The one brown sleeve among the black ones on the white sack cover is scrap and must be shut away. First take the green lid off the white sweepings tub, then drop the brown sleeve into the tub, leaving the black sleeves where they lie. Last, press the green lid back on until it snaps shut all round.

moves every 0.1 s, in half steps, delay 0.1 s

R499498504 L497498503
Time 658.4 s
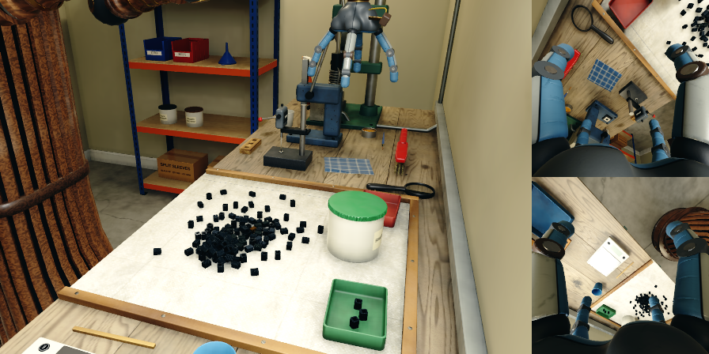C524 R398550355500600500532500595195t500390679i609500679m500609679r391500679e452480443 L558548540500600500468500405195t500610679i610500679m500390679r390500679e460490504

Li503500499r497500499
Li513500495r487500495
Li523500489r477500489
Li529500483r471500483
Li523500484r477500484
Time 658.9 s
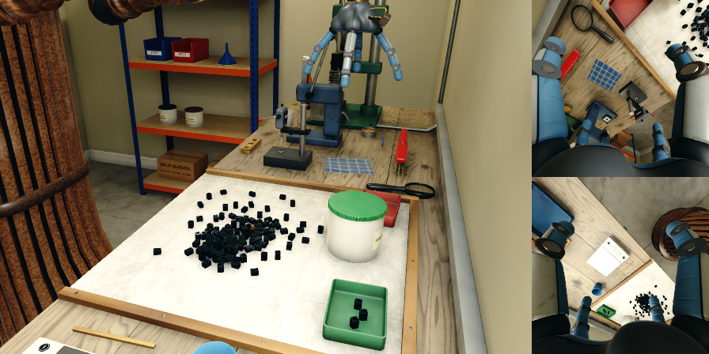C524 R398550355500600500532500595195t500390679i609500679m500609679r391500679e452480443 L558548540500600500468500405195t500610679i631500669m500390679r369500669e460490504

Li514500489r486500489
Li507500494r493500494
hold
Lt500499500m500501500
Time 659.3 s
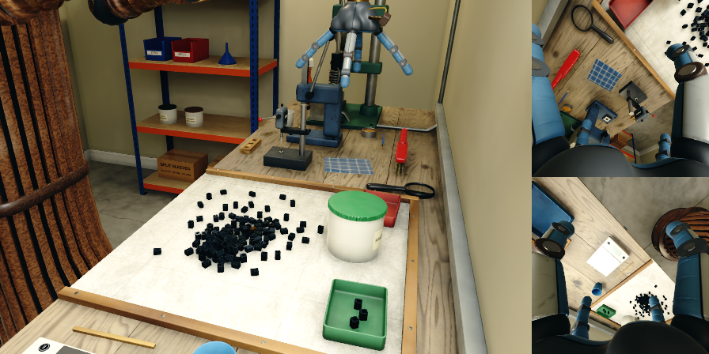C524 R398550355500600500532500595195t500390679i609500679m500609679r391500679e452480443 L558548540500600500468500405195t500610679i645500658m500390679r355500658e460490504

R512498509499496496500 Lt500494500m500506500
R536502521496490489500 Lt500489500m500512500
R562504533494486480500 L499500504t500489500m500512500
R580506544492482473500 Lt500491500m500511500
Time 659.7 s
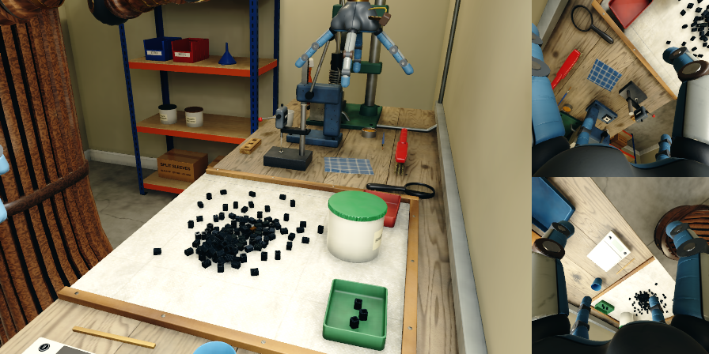C524 R406551358508600498525500597195t500390679i609500679m500609679r391500679e453477449 L558548539500600500468500405178t500599679i646500658m500401679r354500658e460490504

R588506545492478471500 Lt500494500m500511500
R590506546492478471500 Lt500495500m500511500
R590508546492478471500 Lt500495500m500504500
R590508544492478471500 Lt500493500m500504500
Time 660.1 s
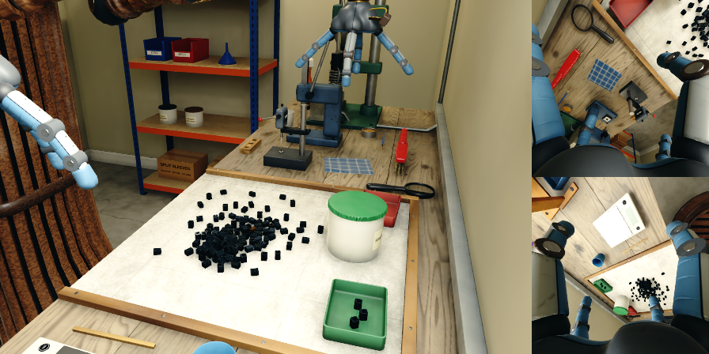C524 R427553368529596495509502600195t500390679i609500679m500609679r391500679e453471462 L558548540500600500468500405159t500592679i646500658m500413679r354500658e460490504

R590508544492478471500 Lm500500499
R590508546493478470500 Lt500493501i497500502m500518500r503500503
R590508546493478470500 Lt500502500i501500500m500502500r499500500
R590508544492478471500e495486532 Lt500499499
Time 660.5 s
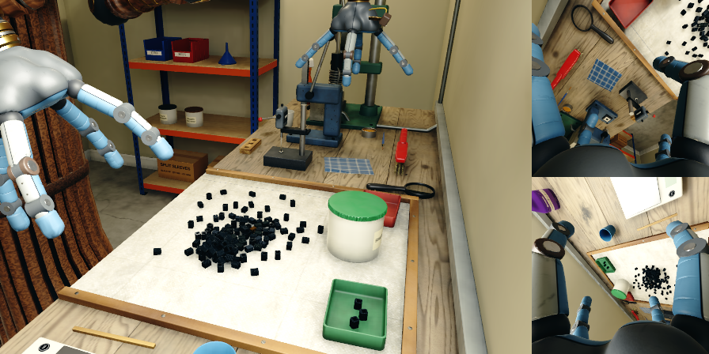C524 R448555377549587497493508599195t500390679i609500679m500609679r391500679e453468472 L558548540500600500468500405143t500585680i644500659m500422679r355500659e460490504

R590510544492478471500e494486525 L495502488t500499499r499500499
R590510544493478470500e492478515 L492508465
R591510542493478470500e494486507 L487514441
R589510541493478470500 L485518425
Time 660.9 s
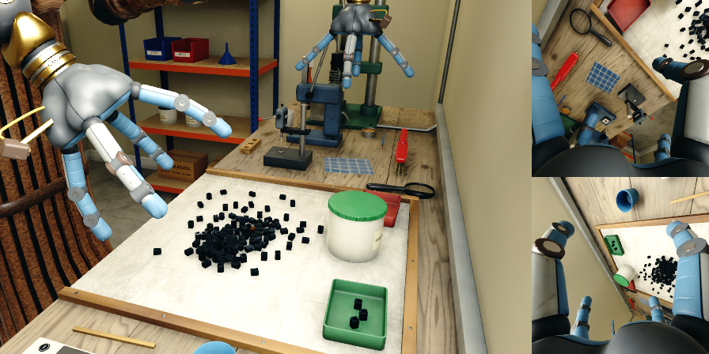C524 R467557385565576501481516597195t500390679i609500679m500609679r391500679e451464476 L557549535500600500468500405149t500584679i646500657m500416679r355500659e459490502

R586514543492478471500e502504500 L485520416499504498500r498500498
R584516544490478471500e500500490 L485518414499508498500
R580518545493478470500e501500478 L487514415497510497500
R573522546493478470500e502502466 L487514417497512495500
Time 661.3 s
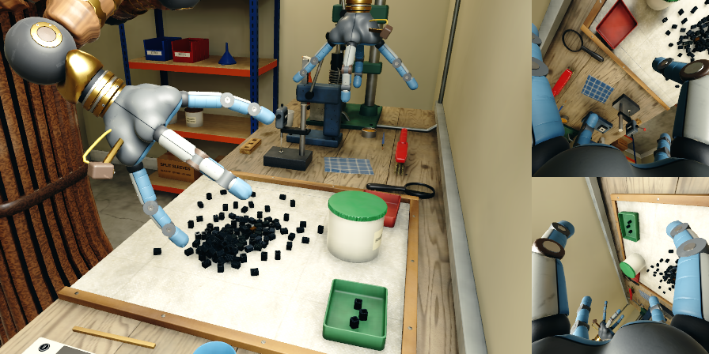C524 R489560396580559510468528590195t500390679i609500679m500609679r391500679e451463475 L554554513501600499464500407148t500584679i646500657m500416679r356500659e450494495

R569526545492478471500e503508460 L487514417495514495500
R566530544492478471500e507518454 L487514415495518495500
R561534545492478471500e511530455 L491512416495520495500
R557538546492478471500e510536447 L491510416494522492500
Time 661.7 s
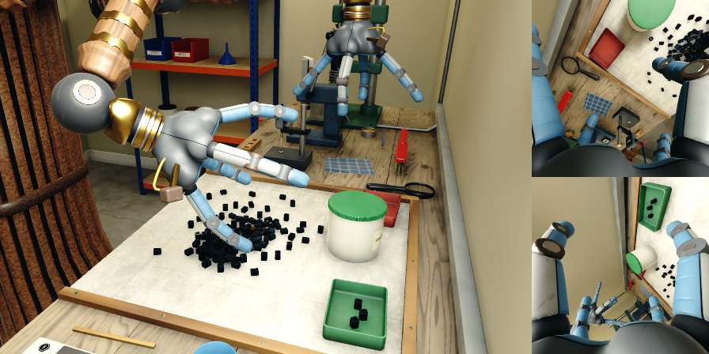C524 R504566406588542521461541582195t500390679i609500679m500609679r391500679e452466467 L552557494505600496452499412148t500584679i646500657m500416679r356500660e444495491

R554540548492478471500e512546447 L491510416492522492500
R553538547493478470500e514556450 L491510416492524492500
R546546550492476471500e516572457 L491510416492526492500
R538554548492478471500e516580459 L493512416494526490500
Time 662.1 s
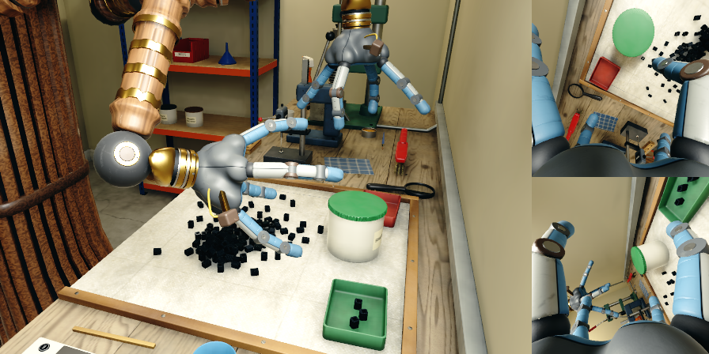C524 R516575416591524535458555572195t500390679i609500679m500609679r391500679e454476458 L551560475509599490437498422148t500584679i646500657m500416679r356500660e439497488

R534558549492478471500e513582456 L493518418494524490500
R530556548492478471500e511590463 L494528421494522492500
R497498503500500500500e500504498 L497498503500500500500
R485474484
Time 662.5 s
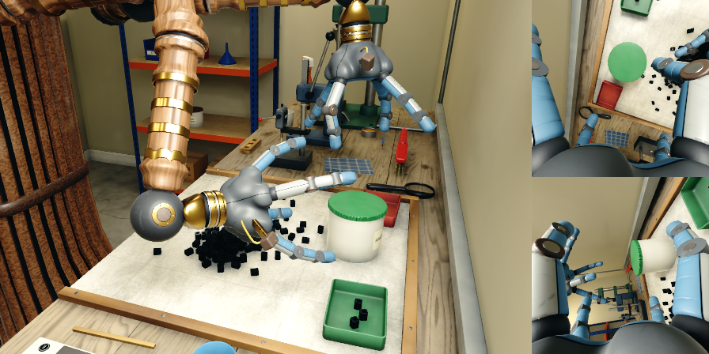C524 R521584423589513543459563566195t500390679i609500679m500610679r391500679e456487453 L550564462511599488428500430148t500584679i646500657m500416679r356500660e437499486

Lr497500497
hold
R499500496 L501500502
hold
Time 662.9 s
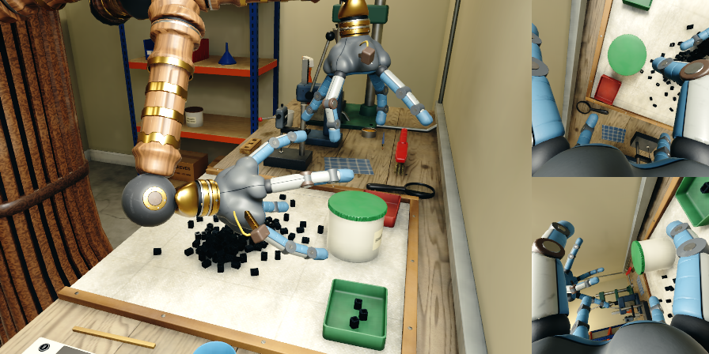C524 R520581422590515541459562567195t500390679i609500679m500609679r391500679e456484454 L550562465511599487430499429149t500584679i646500657m500416679r356500660e437498487

R500498502 Le515518506
Le517540506
R497496503 Le517556506
Re500510498 Le520564511
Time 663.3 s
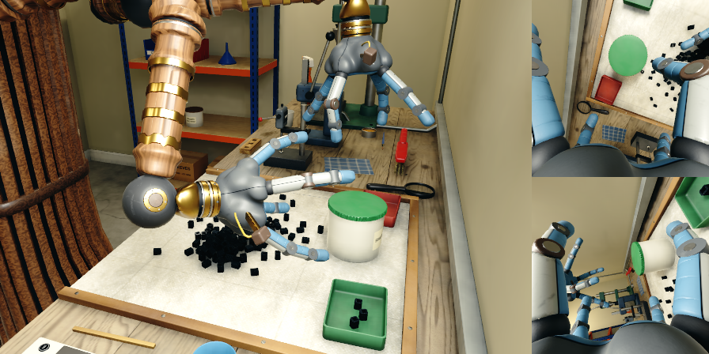C524 R520581422590516541458561567195t500390679i609500679m500609679r391500679e456485454 L550562465511599488430499429149t500584679i646500657m500416679r356500660e438505487

Le523556514
Le527554517
Le526558521
Le527554523
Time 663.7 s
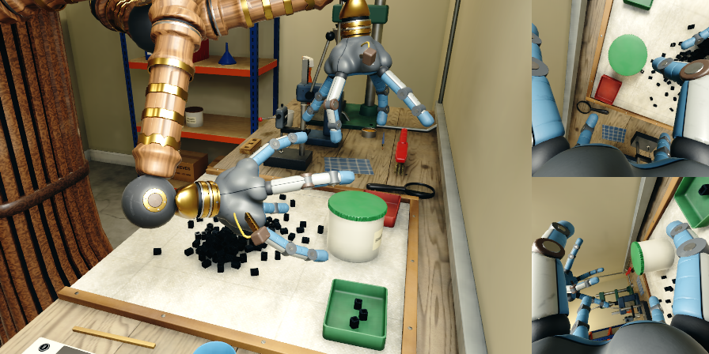C524 R520581422590516541459561567195t500390679i609500679m500609679r391500679e456484454 L550561465512599488430500429149t500584679i646500657m500416679r356500660e441517489

Le527550525
Le527542525
Le530540528
Le532540530
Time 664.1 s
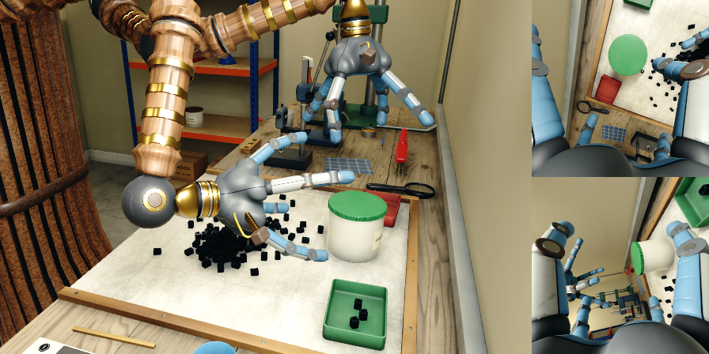C524 R520581422590516541459561567195t500390679i609500679m500609679r391500679e456484454 L550562465512599488430500429149t500584679i646500657m500416679r356500660e443525492

Le531538532
R499498504 Le531532532
Le533530534
Le533530536
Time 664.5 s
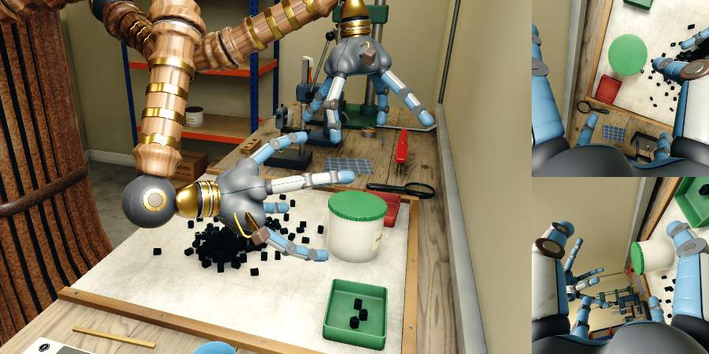C524 R520581422590516541459561567195t500390679i609500679m500609679r391500679e456484454 L550562465512599488430500429149t500584679i646500657m500416679r356500660e450536499

Le533526536
Le533522536
hold
Le515500514
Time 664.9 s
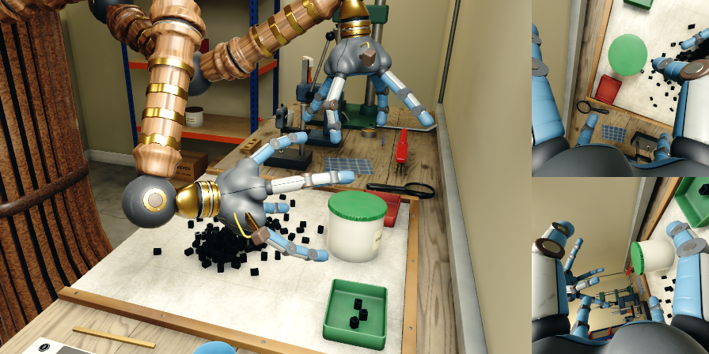C524 R520581422590516541458561567195t500390679i609500679m500609679r391500679e456485454 L550562465512599488430500429149t500584679i646500657m500416679r357500660e455542505

hold
hold
hold
R501506513499498496500 L496512489497506497500
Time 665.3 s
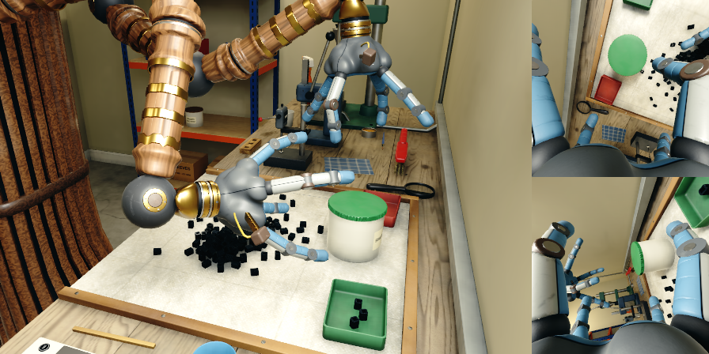C524 R520581422590515541459561567195t500390679i609500679m500609679r391500679e456485454 L550562465511599488430499429149t500584679i646500657m500416679r356500660e455542506

R503514523498494491500 L494528472495512497500
R505522530496490489500 L492542457495516495500
R506524534497488487500 L491548451495518495500
R506524536497490487500 L490556455495516495500
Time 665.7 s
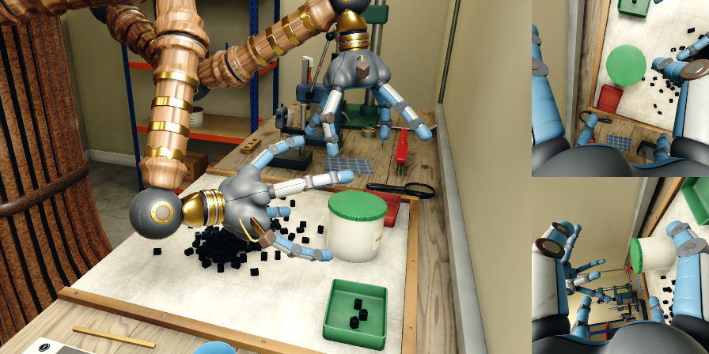C524 R521585428588510547459566563195t500390679i609500679m500609679r391500679e457492454 L549570456513598483422499437149t500584679i646500657m500416679r357500660e452546505

R504524534497490487500 L492556465495512495500
R503518530496492489500 L492546480
R501512521497494493500 L494536490498502500500
R499504512
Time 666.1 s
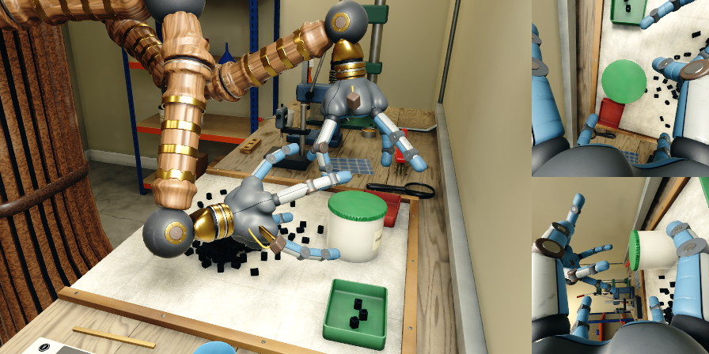C524 R522589433586504552461570559195t500390679i609500679m500609679r391500679e458498454 L548580450514597481419500442149t500584679i646500657m500416679r357500660e450550505

R499500506 L497504503
hold
hold
hold
hold
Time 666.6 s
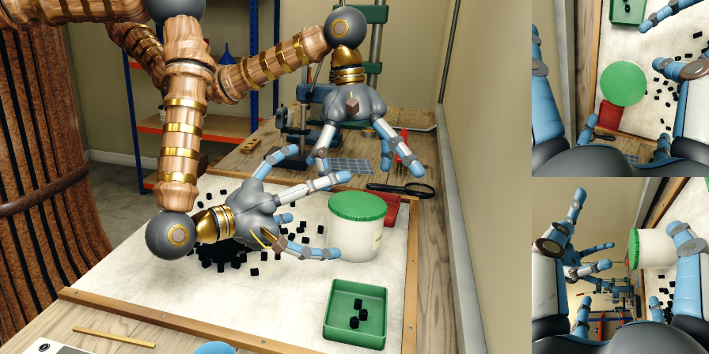C524 R522590434585504552461571559195t500390679i609500679m500609679r391500679e458500455 L548582450514597480419500442149t500584679i646500657m500416679r357500660e449552505

R499496504 L499496504
L499494506
R497496503
hold
hold
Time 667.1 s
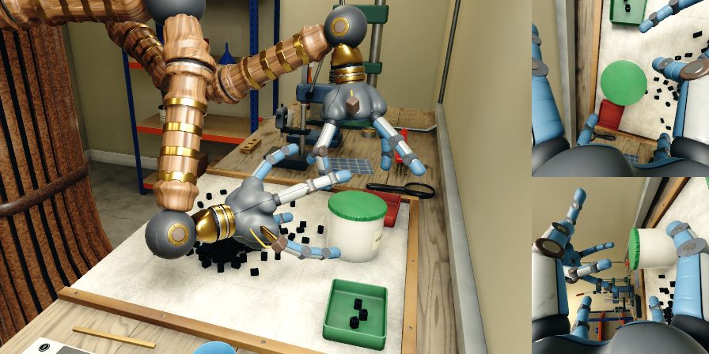C524 R522590434585504552461571559195t500390679i609500679m500609679r391500679e458499455 L548581450514597480419500442149t500584679i646500657m500416679r357500660e449551506

hold
R521508515t500503501i496500501m500496501r504500501e503524513 L501526502
R546520529t500512504i482500505m500482505r518500505e505536530 L504552501
R563528539t500504501i494500502m500494502r506500502e505542530 L506562501
R565528540t500513503i481500504m500481504r519500504e504542528 L501550502e504504507
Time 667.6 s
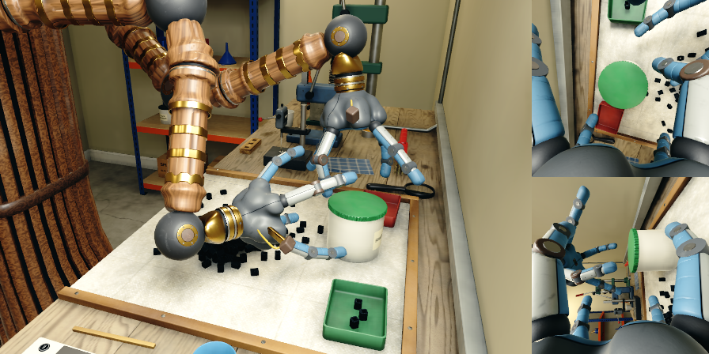C524 R527592437585504553460571559191t500394680i605500680m500605680r395500680e459503458 L548587450514597481419500442149t500584679i646500657m500416679r357500660e449554507

R551524535t500494498i509500497m500509497r491500497e501538523 L498528501e501508506
R535518527t500494498e501528515
R517510514t500491497e500520508
hold
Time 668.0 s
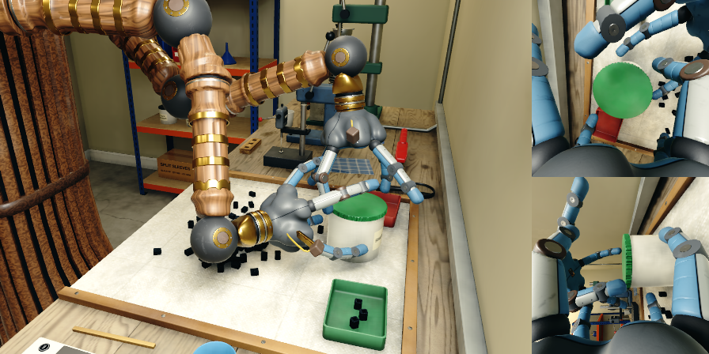C524 R539598443585504553460570559191t500394680i604500680m500604680r396500680e459509464 L549595450514597480419500442149t500584679i646500657m500416679r357500660e448556507

Ri502500499m500502499r498500499
hold
hold
hold
R510498511t500507500i495500500m500495500r505500500 L499502504t500494500m500505500r497500498
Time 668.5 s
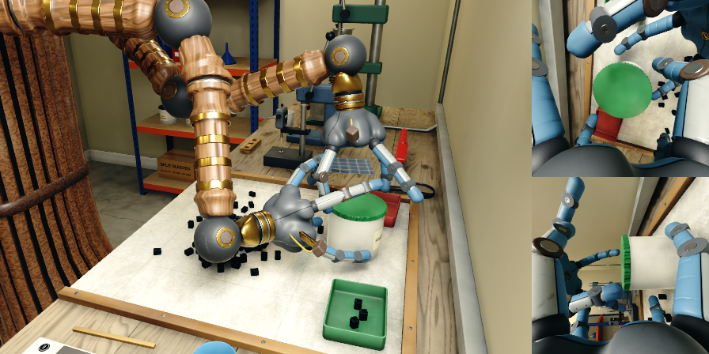C524 R540598444585504552461571559195t500392679i608500679m500608679r393500679e459509464 L549594450514597480419500442149t500584679i646500657m500416679r357500660e448556508

R523500518t500512500i489500500m500489500r511500500 L497506503t500489500m500511500
R526504521t500512500i489500500m500489500r511500500 L497510503t500489500m500512500
R523504518t500508500i489500500m500489500r511500500 L497510503t500492500m500512500
R517500514t500505500i489500500m500489500r511500500e500518508 L499512504m500512500
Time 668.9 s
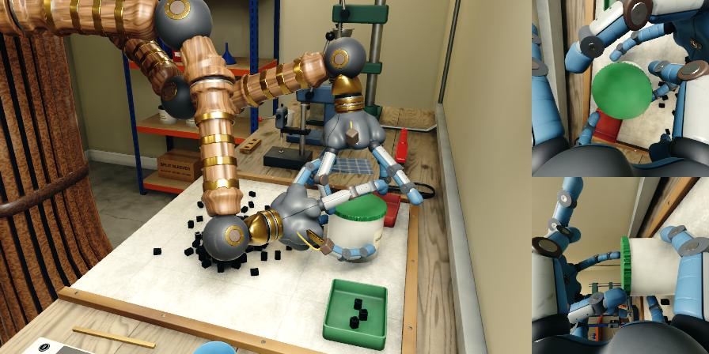C524 R544598446585504553460570559175t500403679i598500679m500598679r402500679e459510465 L549596450514597480419500442131t500575679i646500657m500425679r355500658e448557508

R514500511t500504500i489500500m500489500r511500500 L498510501t500497500m500512500
R508500508t500505500i501500500m500496500r511500500 L497508503t500493500m500499500
R504500507t500507500m501502500r511500500 L496506501t500489500m500499500
R503498505500500498500t500508500r510500500 Lt500492499i498500502m499515498r502500502
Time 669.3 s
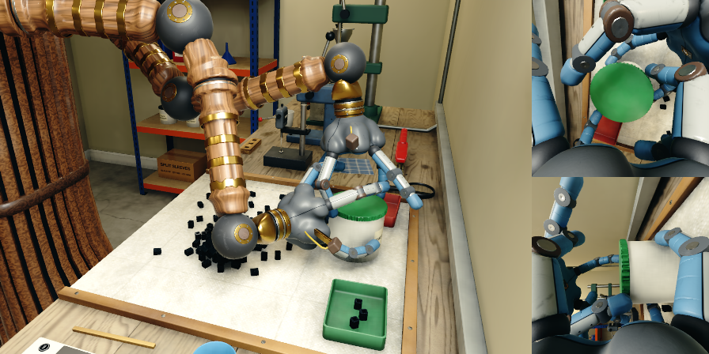C524 R547599448585504552460571559160t500411679i591499679m499590679r417500679e459512467 L549598450514597480419500442118t500568679i646500657m501430679r354500657e448558508

R501500504t500508500r504500500 Lt500480495i494500505m499541490r506500505
R500500502t500507500m501501500r504500500 Lt500467489i492500506m499560478r508500506
Rt500507500i500501500 Lt500462487i492500506m500560476r508500506
Rt500506500 Lt500459486i492500506m500560475r508500506
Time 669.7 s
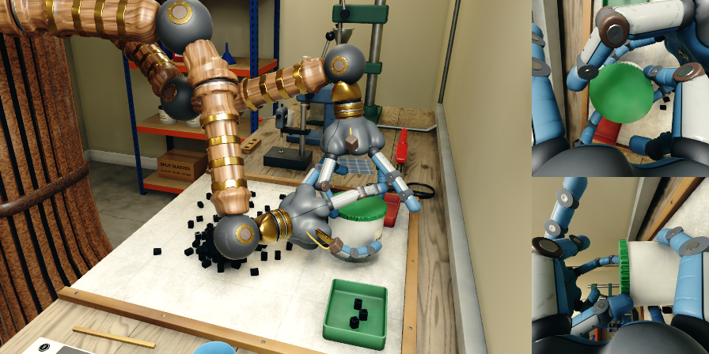C524 R548600448585504552461571559153t500420679i594499679m499593679r424500679e459512467 L549599450514597480419500442113t500566678i640500662m500433678r361500663e448558508

Rt500496500i494501501m501493501r505500500 Li492500505r508500505
Rt500508499i473501501m501473501r524500497 Li492500505r508500505
Rt500524497i450501497m501450497r544500490 Li492500505r508500505
Rt500538493i435501490m501435489r554500481 Lt500460487i493500504r508500505
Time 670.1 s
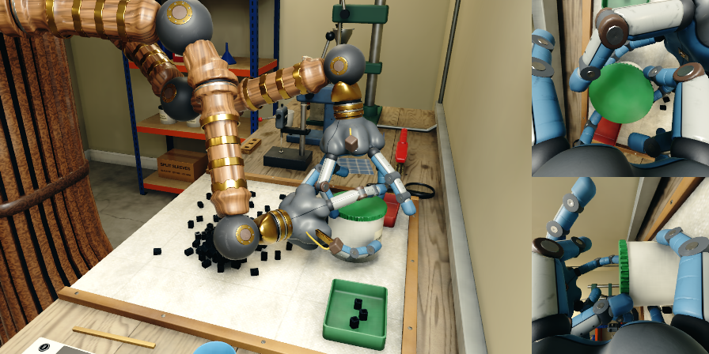C524 R548600448585504552461571559148t500422679i591499679m499590679r431500679e459512467 L549599450514597480419500442113t500565678i631500668m501433678r369500668e448558508

Rt500528494i439504489m505439488r537500485 Li493500504r507500504
Rt500480502i491509498m506494498r461500508 L497510505500500500500i493500504m498560476r508500504
Ri492513498m509498498r446502510 Li494500503m496560476r507500504
Ri491514498m510497498r443502507 Li494500503r506500503
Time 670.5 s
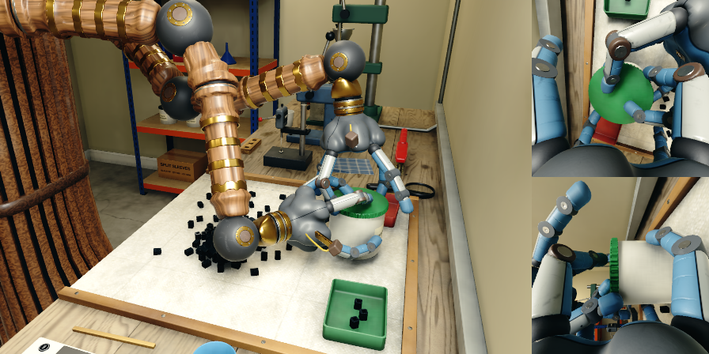C524 R547601448585504552460570559104t500452675i580489680m490576680r467498670e459513467 L549597449514597480419500442113t500565678i623500673m503433678r377500673e448558508

Ri485509498m509490499r480501500 Li495500503r505500503
Ri481508499m510485499r501500499
Ri478508499m510482500r509500500
Ri476508499m511479500
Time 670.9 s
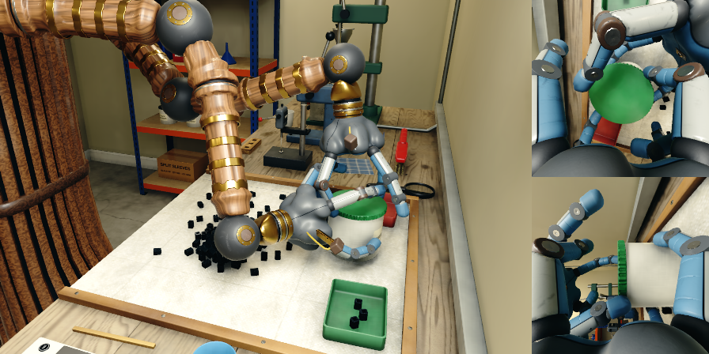C524 R548600448585503553461571559142t500426679i587498677m496587677r421500678e459513467 L548598450514597480418499442113t500565678i617500676m501433678r384500677e448558508

Ri474509499m512477500 L499500504
R497498503i472509499m513474500 L499498504
R497500503i470510499m514472500 L501494504
Ri468511499m514470500 L501492502
